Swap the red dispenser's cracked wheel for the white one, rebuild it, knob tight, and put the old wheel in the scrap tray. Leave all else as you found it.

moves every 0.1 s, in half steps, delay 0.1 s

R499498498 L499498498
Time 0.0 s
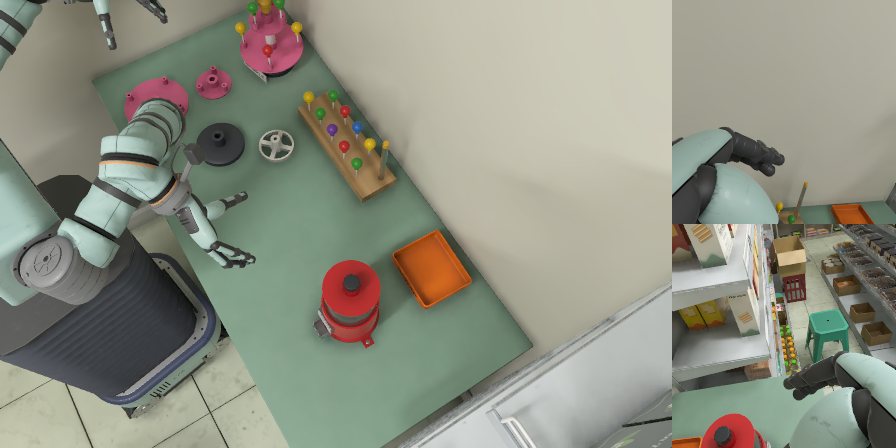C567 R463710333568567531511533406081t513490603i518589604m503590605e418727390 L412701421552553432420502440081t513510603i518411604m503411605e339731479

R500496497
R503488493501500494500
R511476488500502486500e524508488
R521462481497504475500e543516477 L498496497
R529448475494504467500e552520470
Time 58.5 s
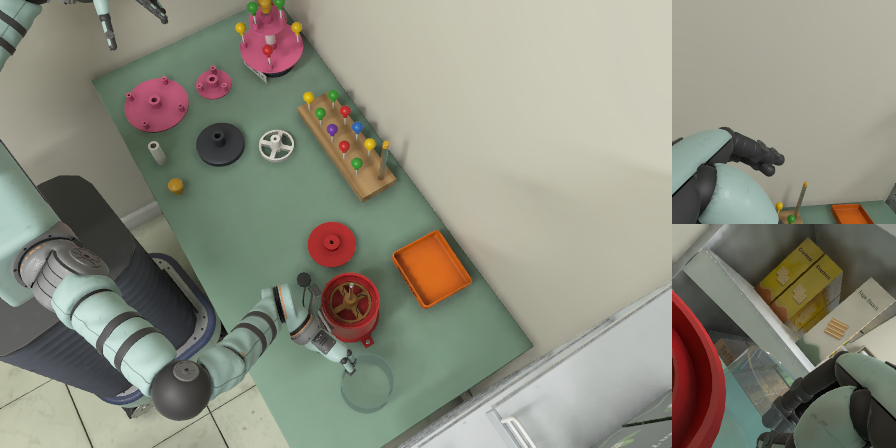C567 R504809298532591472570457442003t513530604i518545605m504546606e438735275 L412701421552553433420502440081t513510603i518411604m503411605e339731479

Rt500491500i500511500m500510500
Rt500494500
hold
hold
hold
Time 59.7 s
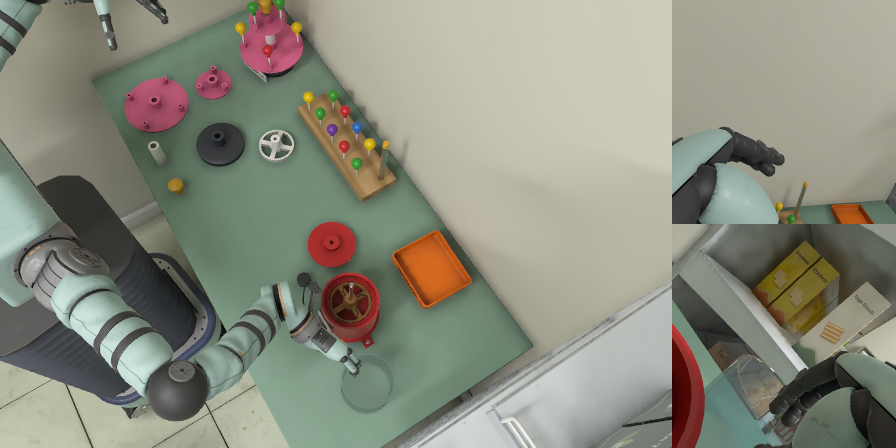C567 R504804298532591473570458442026t513520604i518559605m504559605e437731274 L412701421552553433420502440081t513510603i518411604m503411605e339731479

R490458524526492499500t500498500i500502500m500502500
R490466531532492500500
R488470535534490500500t500498500i500502500m500502500
R488470535536490502500
R487472534536490502500t500497500i500502500m500502500
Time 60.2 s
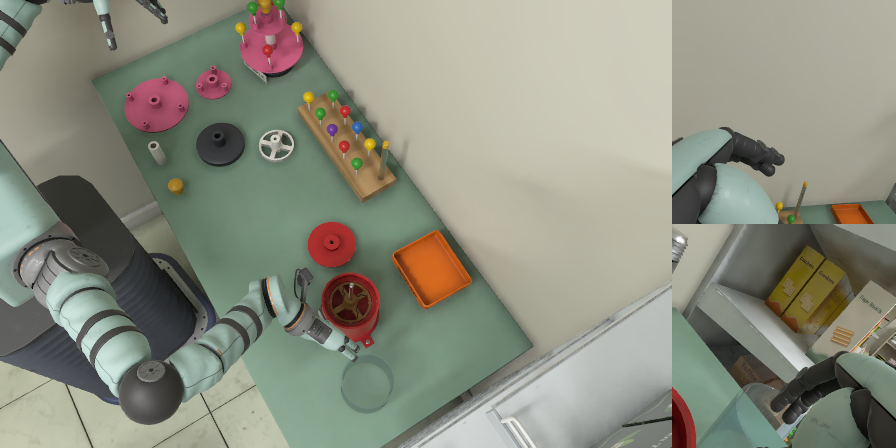C567 R502794306534594498574472439031t512518604i518561605m504561605e430720272 L412701421552553432420502440081t513510603i518411604m503411605e339731479

R487472534534490500500
R487472534534490500500t500497500i500502500m500502500
R489474532534490500500e479486491
R490476531532490500500
R492482523523494501500
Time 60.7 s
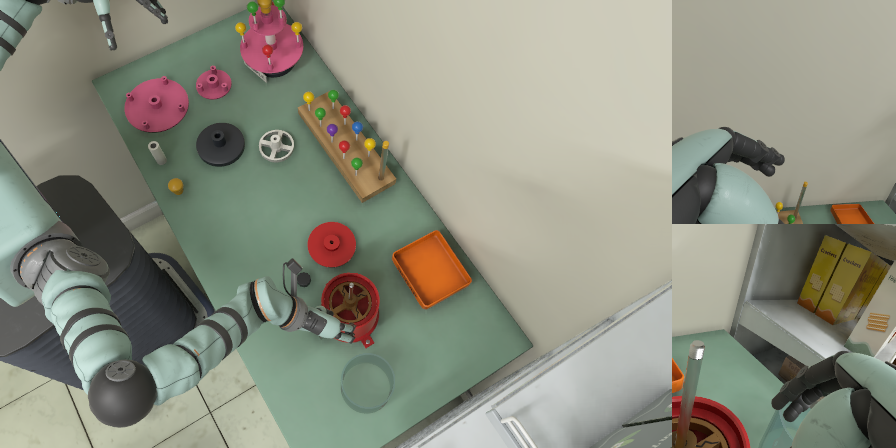C567 R500787316532589532580492440037t512515604i518564605m504564605e422712270 L412701421552553432420502440081t513510603i518411604m503411605e339731479

R495488513516496501500
R496492505
R496494501
hold
hold
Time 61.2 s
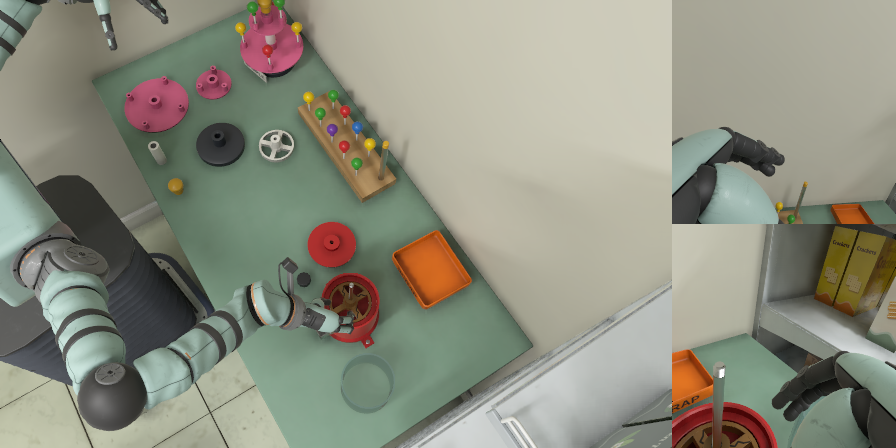C567 R499785320530585544582500442037t512514604i518564605m503564605e420711269 L412701421552553432420502440081t513510603i518411604m503411605e339731479

R502506506
R506518513t501501500i499499500
R511530519m500499500
R515540524500500497500t500502500m500498500
R514544527t500504500i500497500m500499500
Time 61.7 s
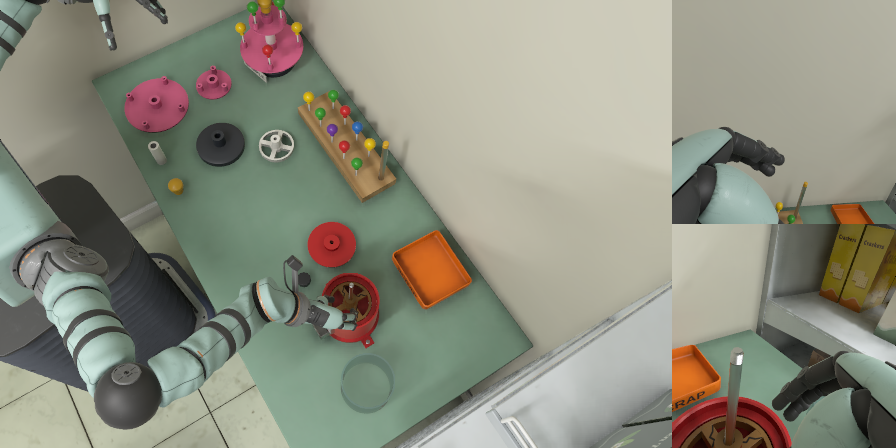C567 R501789323530585544582500443036t513515604i517563605m503564605e424715270 L412701421552553433420502440081t513510603i518411604m503411605e339731479

R514542527t500502500i500498500m500498500
R512536524t500502500i500498500m500499500
R507528517t500506499i500495499m500497499
R504518512t500503500i500495500m500496500
R502508506t500508500i500495500m500491500
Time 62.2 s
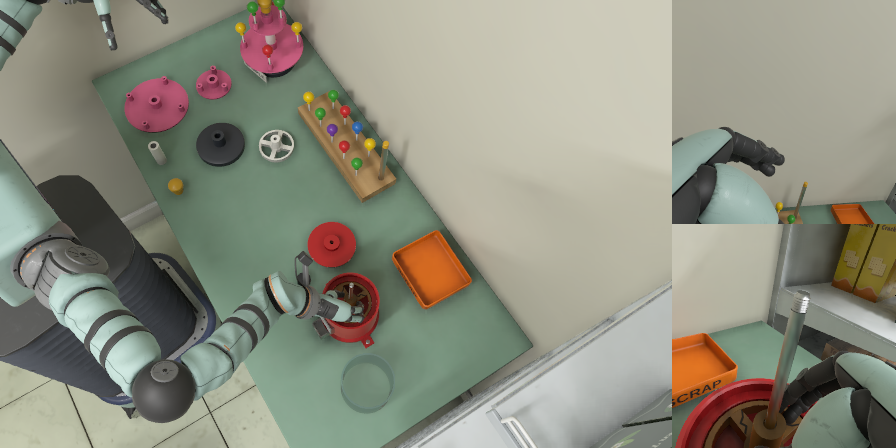C567 R505801329531584544582500442029t513519604i517560605m504562605e434725273 L412701421552553433420502440081t513510603i518411604m503411605e339731479

Rt500502501i500496501m500491501
Rt500502500i500495500m500496500
Rt500499500i500499500m500500499
Rt500505499i500498499m500500499
Rt501509498i500496498m500498499
hold
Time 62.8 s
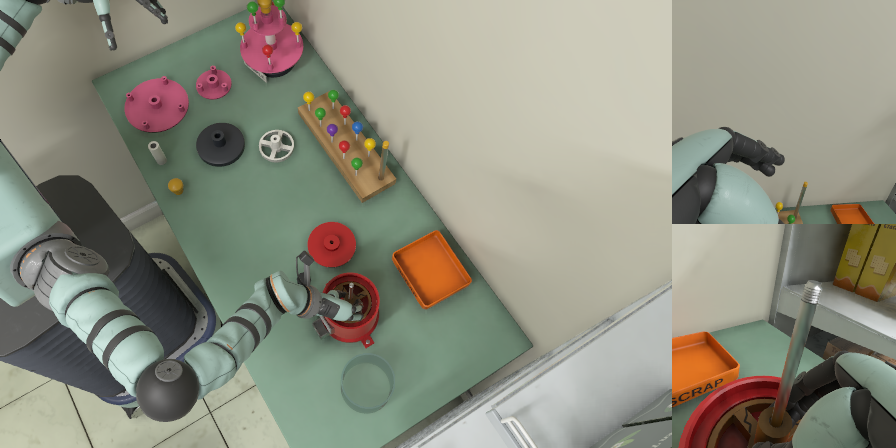C567 R506802330531584544582500442020t513522604i517555606m504555605e435727274 L412701421552553433420502440081t513510603i518411604m503411605e339731479

Rt500505499i500497499
R497484500t500506498i500496499
R497468500
R496446501m500497499
R496430501
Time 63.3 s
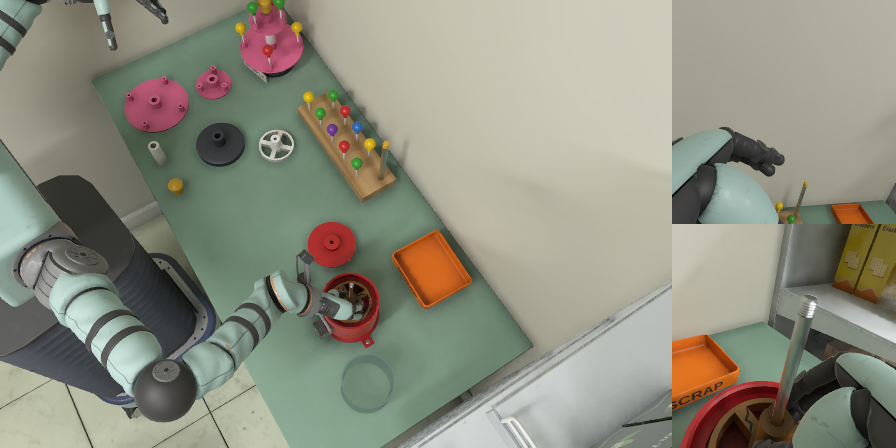C567 R506799330531584544582500442018t513523604i518554605m503554605e434725273 L412701421552553432420502440081t513510603i518411604m503411605e339731479

R497422500
R497420500t500508499i500495499
R497420500t500509498m500497499
R497422500t501510498i500494498m500496499
R498422501
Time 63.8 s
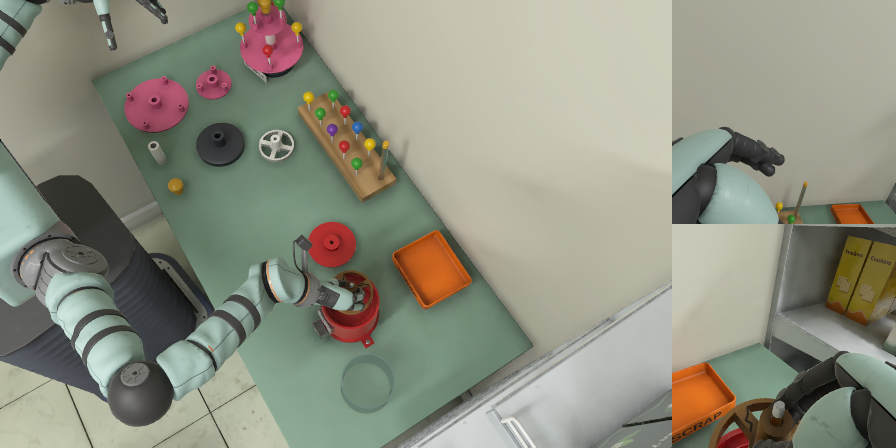C567 R506782330531584544582500442018t513524604i518554605m503554605e427717271 L412701421552553432420502440081t513510603i518411604m503411605e339731479

R498424501i499493498
R503430505i499494499
R515442511500502500500
R541470527500506500500
R566500544500508500500
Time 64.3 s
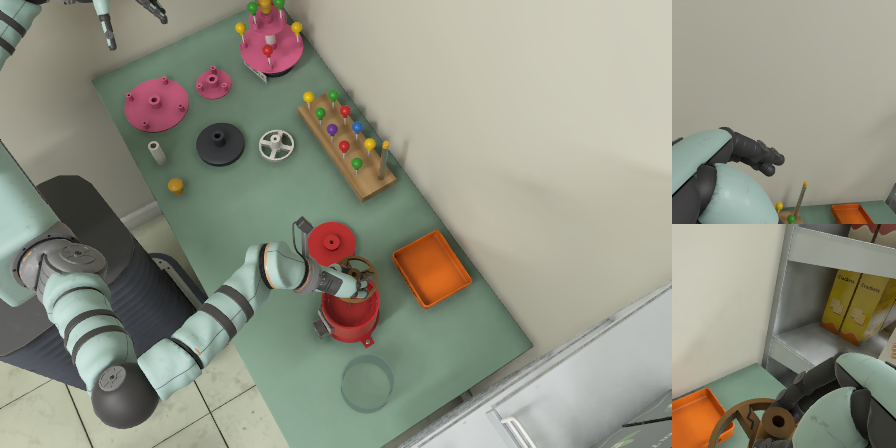C567 R507763331531584544582500442017t513524604i518553605m503554605e425714271 L412701421552553433420502440081t513510603i518411604m503411605e339731479

R577522551502510499500
R576534549500512497500
R568548545500512497500e566570566
R560558543500512497500e556562568
R555568540500512497500e547562570
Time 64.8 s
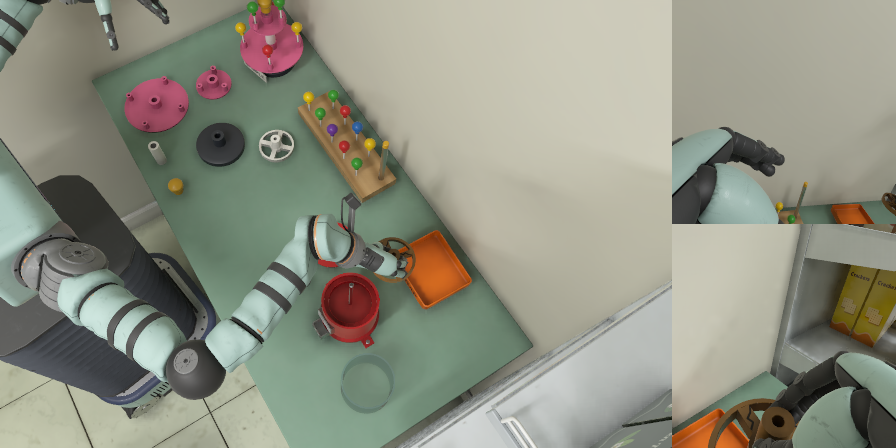C567 R528769343534585541576501435017t513524604i518553605m503554605e445733284 L413701421552553433420502440081t513510603i518411604m503411605e339731479

R553576536500512497500e536562568
R551582535500510497500e531562571
R550582533498510497500
R546584534498512497500t499510497
R542578532500512497500
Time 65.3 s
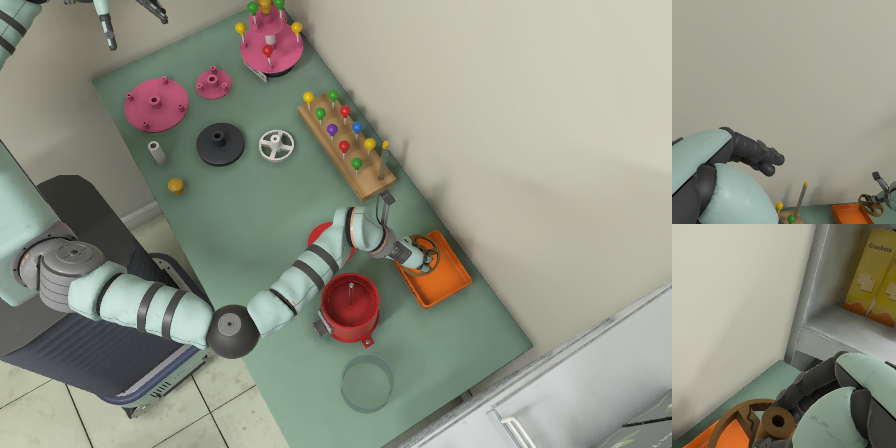C567 R543790353538585537569501428017t513524604i517553605m503554605e454749303 L412701421552553433420502440081t513510603i518411604m503411605e339731479

R531576522500512497500
R518574515499512498500
R509572509499510498500
R501568504499510496500
R497558500499508496500
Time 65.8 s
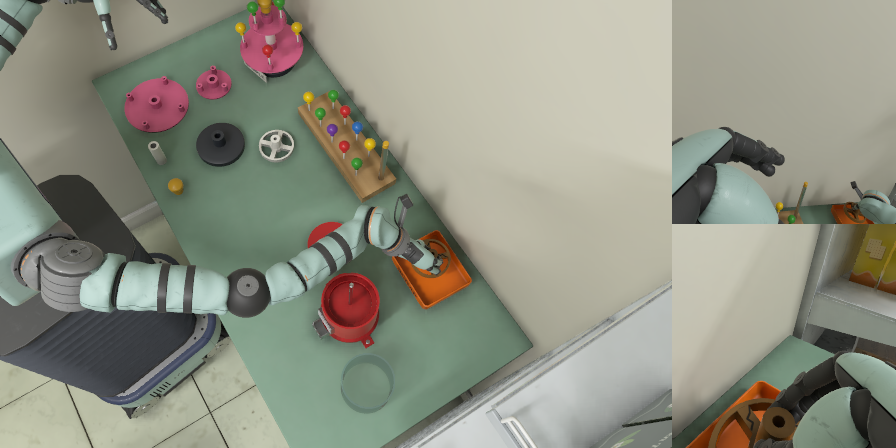C567 R552812358542585533561501421017t513524604i517553605m503554605e456762323 L412701421552553433420502440081t513510603i518411604m503411605e339731479

R494542499499506498500t500508498i500495498
R496524501t500507499i500496499
R496510501t500506499i500497499m501497499
Rt500502500i500499500m500499500
Rt500500499i500501500m500501500
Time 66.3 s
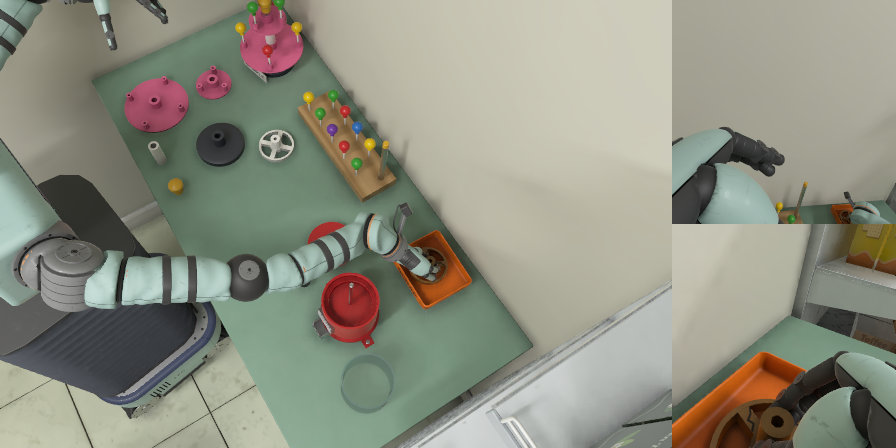C567 R552823358544584531557500418017t512524604i518553605m503554605e454767331 L412701421552553433420502440081t513510603i518411604m503411605e339731479

Rt500499499i500501500m500502500
Rt500499500i500502500m500502500
Rt500498500i500503500m500503500
Rt500495500i500507500m500506500
Rt500494500i500507500m500507500
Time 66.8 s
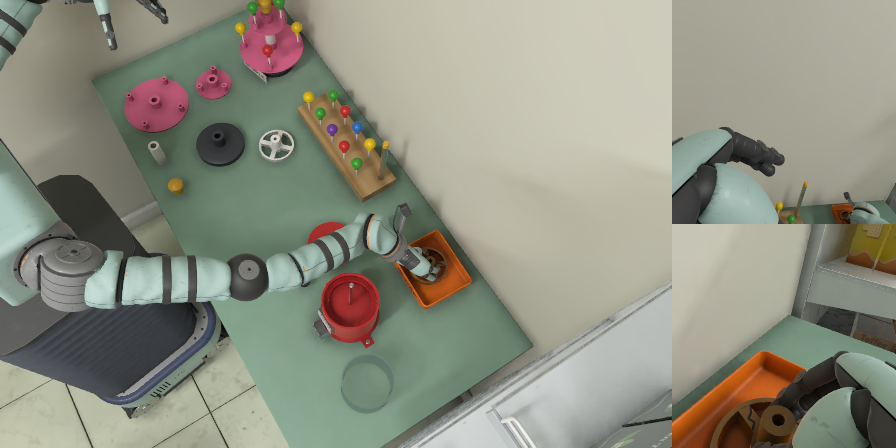C567 R552823358544584530557500418022t513522604i518556605m503557605e454768331 L412701421552553432420502440081t513510603i518411604m503411605e339731479

Rm500505500
hold
hold
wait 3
R494494499
R492492499
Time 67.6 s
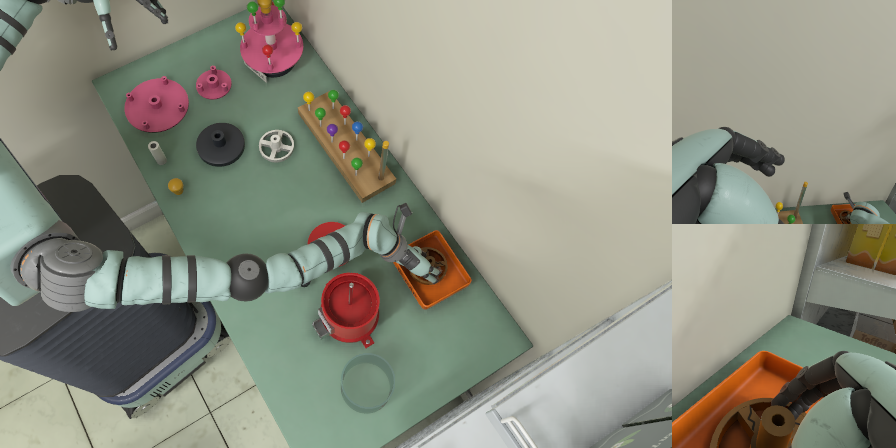C567 R552823358544584530557500418035t513516604i518563605m503563605e454768331 L412701421552553433420502440081t513510603i518411604m503411605e339731479

hold
hold
hold
R489484495t500498500i500502500m500501500
R484472492
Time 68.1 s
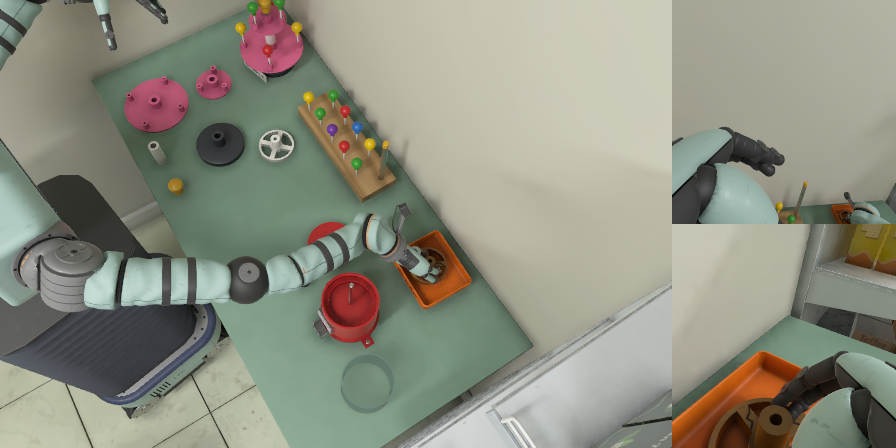C567 R551823358544584530557500418035t513516604i518563605m503563605e454767330 L412701421552553433420502440081t513510603i518411604m503411605e339731479

R473460490500498500500m500501500e507478444
R457454494500494500500e505470428
R432468511500482500500
R414482531500470500500
R404492544500464503500
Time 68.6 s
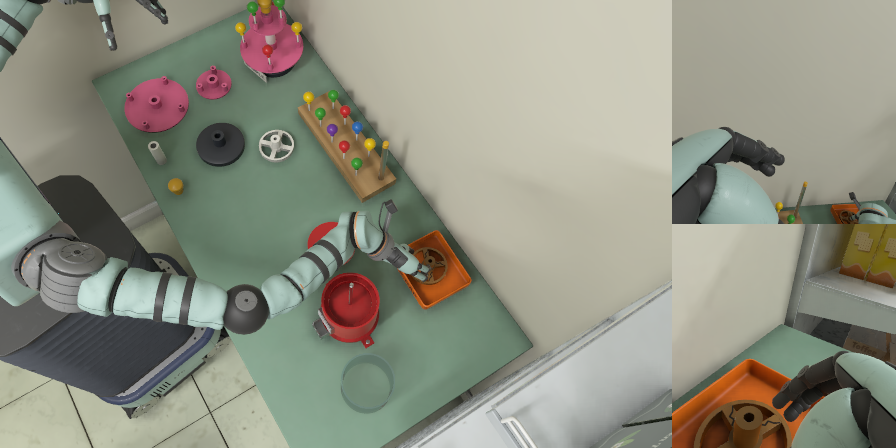C567 R542814358543584533562499422038t512514604i518565605m503564605e455762312 L412701421552553432420502440081t513510603i518411604m503411605e339731479

R401496548500464503500
R403498549500462500500
R403498549500462500500e493486473
R403496549500462503500
R404496551500462503500
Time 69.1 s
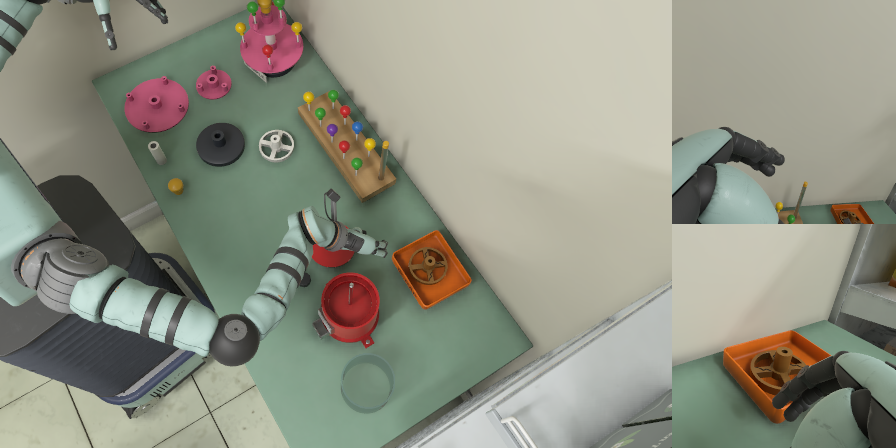C567 R516814371530584545585498447038t512514604i518565605m503564605e452758299 L412701421552553432420502440081t513510603i518411604m503411605e339731479

R407498556500462503500
R413498561498462501500
R422498570498462501500
R428498578501462502500e509512533
R437498584500464500500
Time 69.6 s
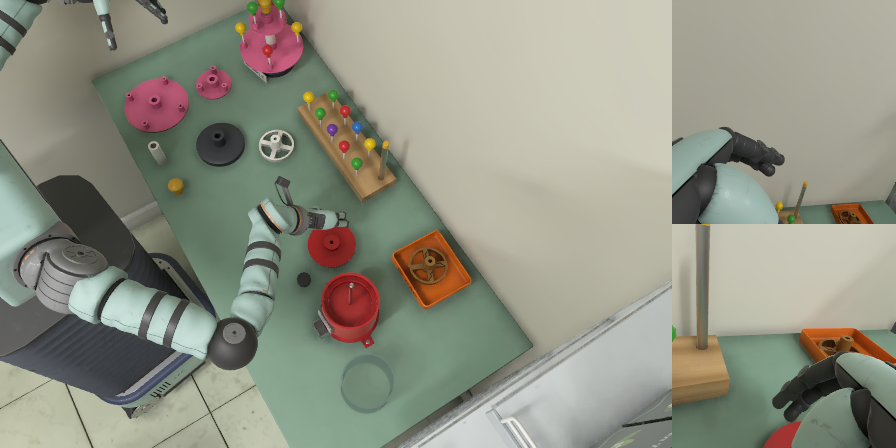C567 R494814385514585550597499476038t512514604i518565605m503564605e452759298 L412701421552553432420502440081t513510603i518411604m503411605e339731479

R440498589498464501500
R443498592498462501500
R445496592500462500500
R446496594500464500500e507512566
R447498591500464500500e506506571
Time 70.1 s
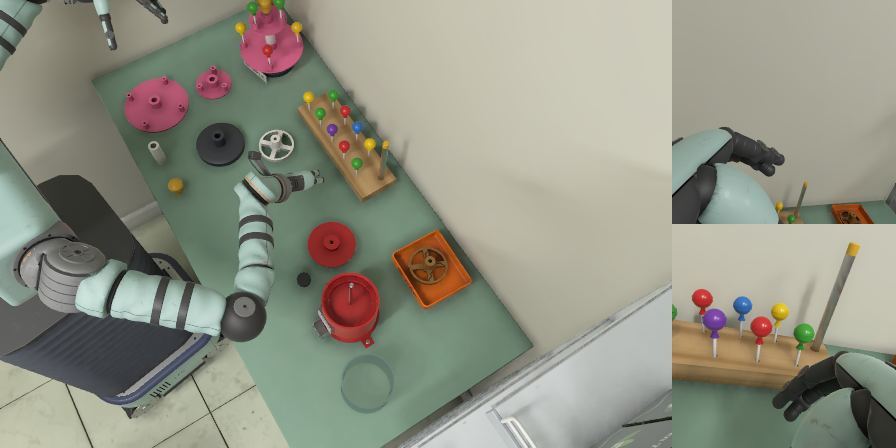C567 R476815412493586551599499514038t512514604i518565605m503564605e454764312 L412701421552553433420502440081t513510603i518411604m503411605e339731479

R447498589500464500500e502506572
R451496583501468502500e497506568
R463496563501476502500
R477498536500484500500
R489496515
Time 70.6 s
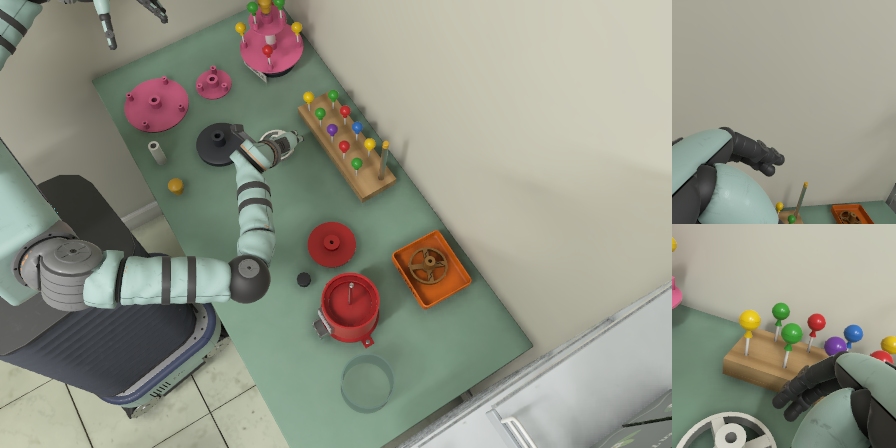C567 R463815435478586546590500543038t512514604i518565605m503564605e455766330 L412701421552553432420502440081t513510603i518411604m503411605e339731479

R495496503
hold
hold
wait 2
R500498497
hold
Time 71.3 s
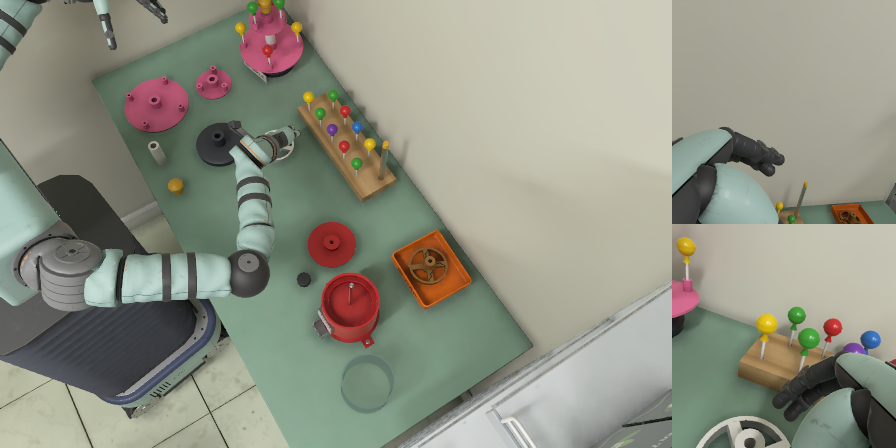C567 R462815437477586546589500546038t512514604i518565605m503564605e455766332 L412701421552553432420502440081t513510603i518411604m503411605e339731479

R502498499
hold
hold
hold
R490516503t500503500i500498500m500499500
R482534505t501507499i500495499m500498499
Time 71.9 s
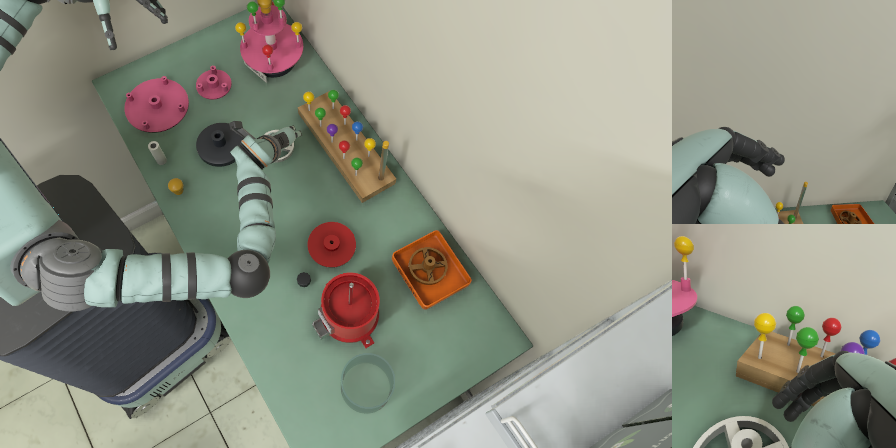C567 R462815437477586546589500546038t512514604i518565605m503564605e455766332 L412701421552553432420502440081t513510603i518411604m503411605e339731479

R483532510t500501500i500499500m500499500
R490524510t500504500i500497500m500498500
R493514507t500500501i500499501
R496506505t500506500i500493500m500493500
R497502502t500509500m500489500
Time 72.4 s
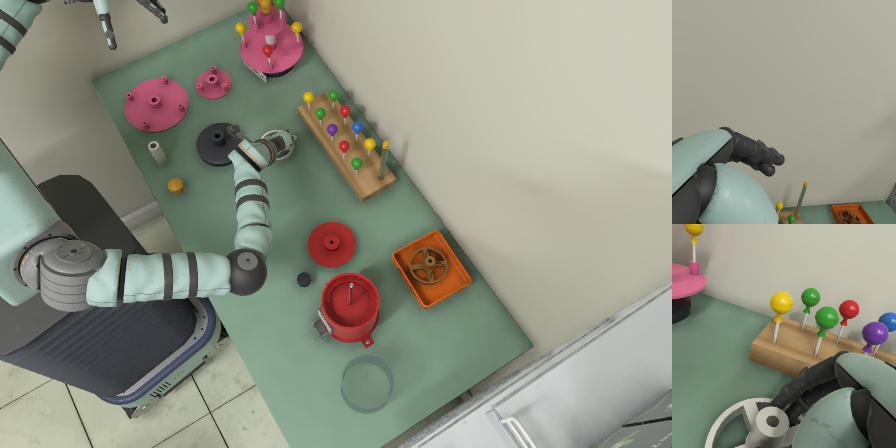C567 R459823439477586545589500546030t513519604i518561605m503562605e452772335 L412701421552553432420502440081t513510603i518411604m503411605e339731479

Rt500504500i500494499m500493500
Rt500503500i500495500m500495500
Ri500498499m500500499
Rt500506498i499497499m500499499
R497494500t500507498
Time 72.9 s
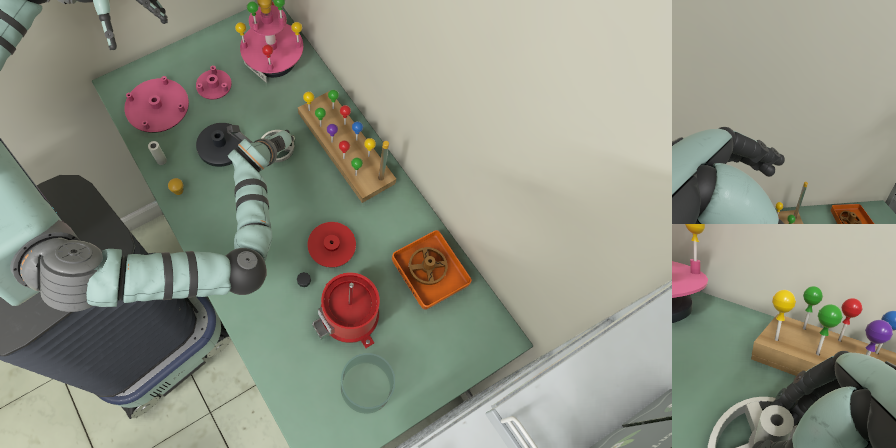C567 R459824440477586546589500546019t513523605i518554605m503554605e452772335 L412701421552553432420502440081t513510603i518411604m503411605e339731479

R497482500
R499466496t500507498i500495499m500497499
R507450478500506500500e513468484
R516440457500512500500t501506499
R524440434500520500500
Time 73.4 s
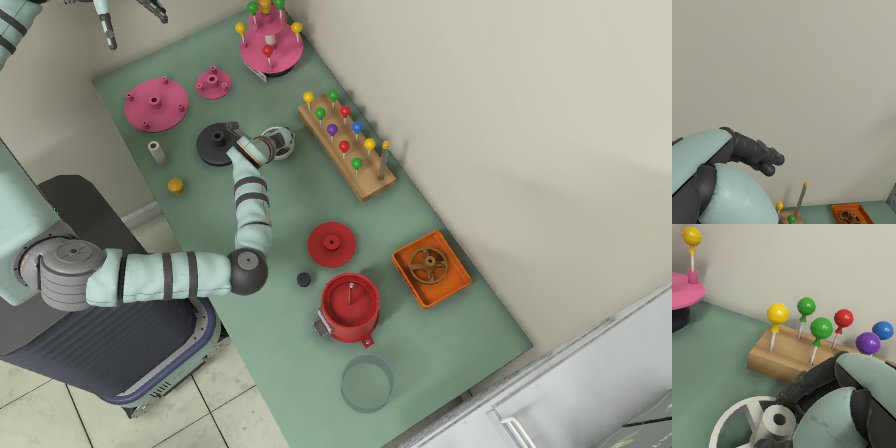C567 R460818438478586546590500544017t513525604i518554605m503555605e454768333 L412701421552553432420502440081t513510603i518411604m503411605e339731479

R532444416500524500500t501508498i500495499m501496499
R534446410500526500500t501510497
R536448409498528501500i500494498
R536448409498528501500m500495499e499450432
R534448410500526500500i499493498e494446436
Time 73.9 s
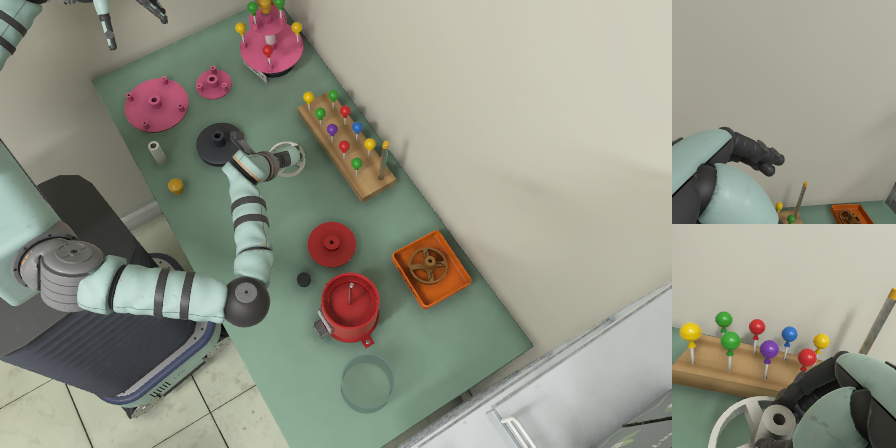C567 R468804419487586550597500526017t513525604i518554605m504555605e456758315 L412701421552553432420502440081t513510603i518411604m503411605e339731479

R534448410499526498500
R534448410497528500500
R535446411498528501500
R535446411500528500500
R534446410500528500500
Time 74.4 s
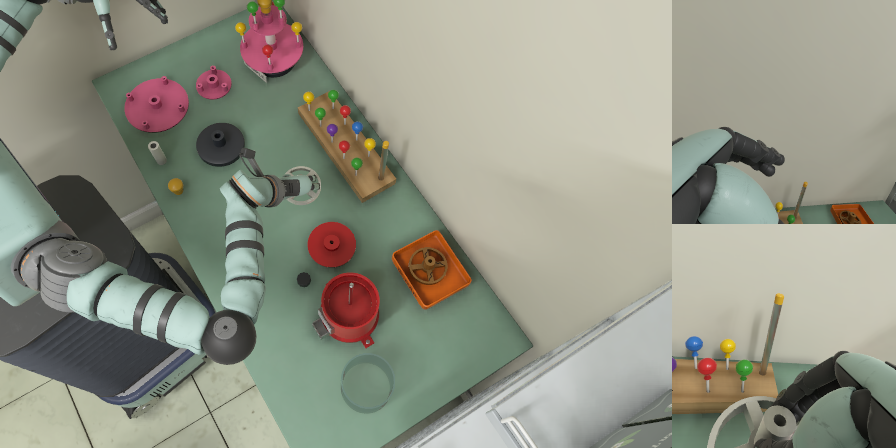C567 R479789392501586551600500498017t513524604i517553605m503554606e452743296 L412701421552553432420502440081t513510603i518411604m503411605e339731479

R534446410498528501500
R535446411498526501500
R534446413499526498500
R535446411499528498500
R535450411500528500500
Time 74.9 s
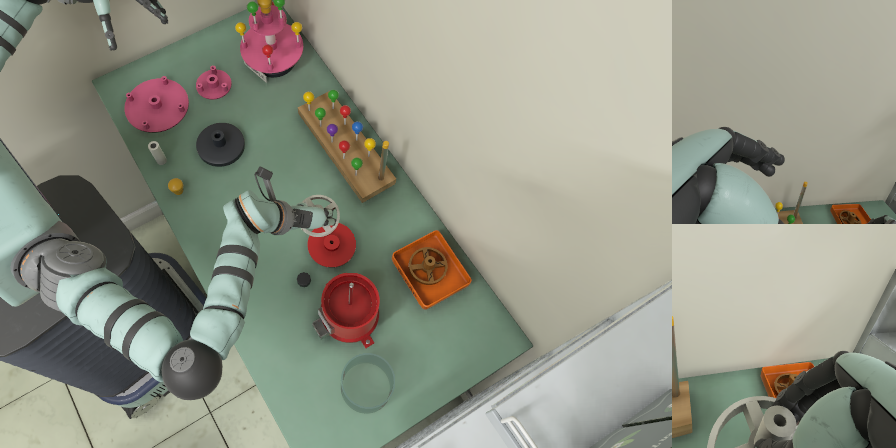C567 R490775367514586549596500472017t513524604i517553605m503554606e441729281 L412701421552553432420502440081t513510603i518411604m503411605e339731479

R534454410500528500500
R536460409497528500500
R536466406497526500500
R536474409500526500500
R529490426500522500500
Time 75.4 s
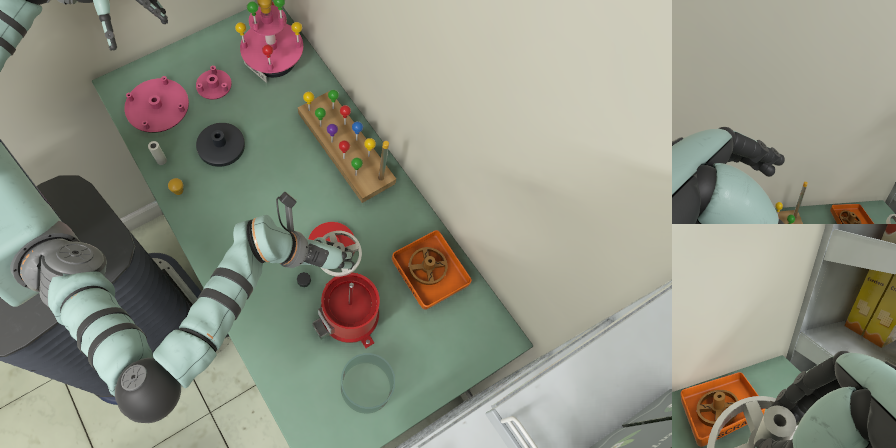C567 R499765345525586544587500451017t513524604i517553605m503554606e429718272 L412701421552553432420502440081t513510603i518411604m503411605e339731479

R517504448499514498500
R508504473499508498500t501509498i500495499m500496498
Rt500507498i500497499m500497498
hold
Ri500496499
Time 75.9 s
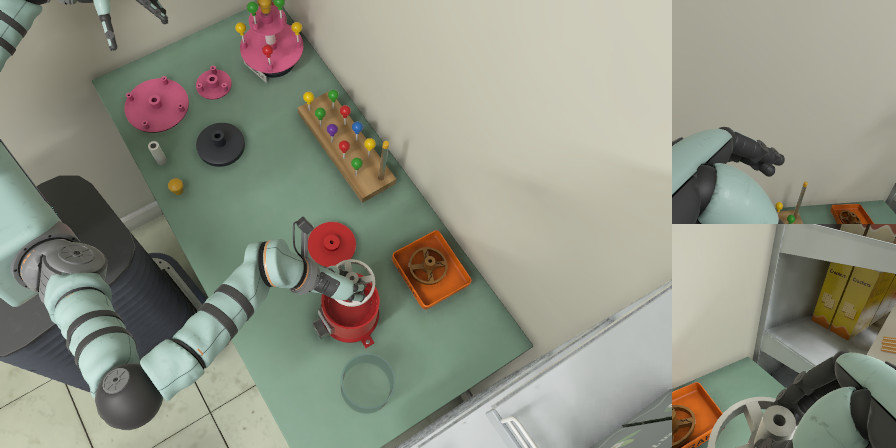C567 R505764329531586540579500439017t513524604i518554605m503554605e425715270 L412701421552553433420502440081t513510603i518411604m503411605e339731479

hold
hold
hold
R497496502
hold
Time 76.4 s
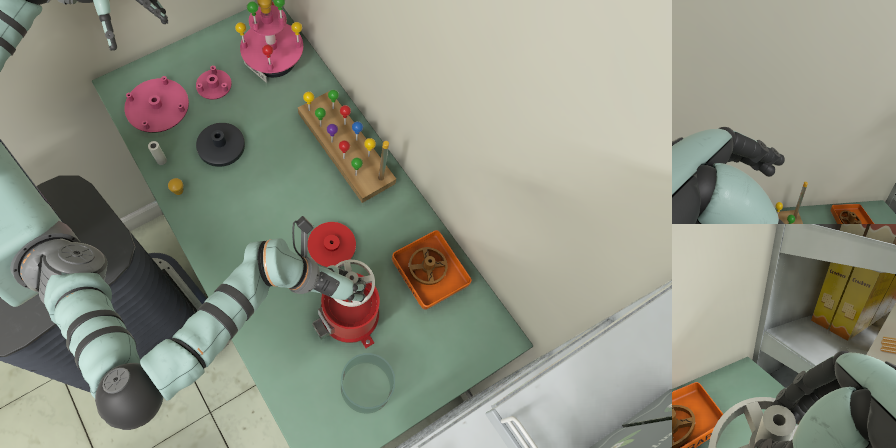C567 R505764330531586540579500439017t513524604i518554605m503554605e425715270 L412701421552553433420502440081t513510603i518411604m503411605e339731479

hold
hold
R496500501
R497504502497500500500
R497508502494500499500
R497510502
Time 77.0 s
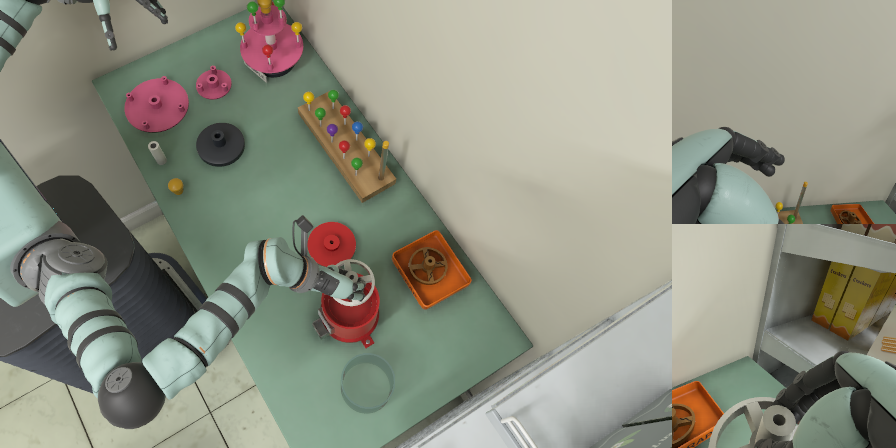C567 R505765330531586539579499439017t513524604i518554605m503554605e425716270 L412701421552553433420502440081t513510603i518411604m503411605e339731479

R497512502497500500500
R496510501
R497506500
R497502500
hold
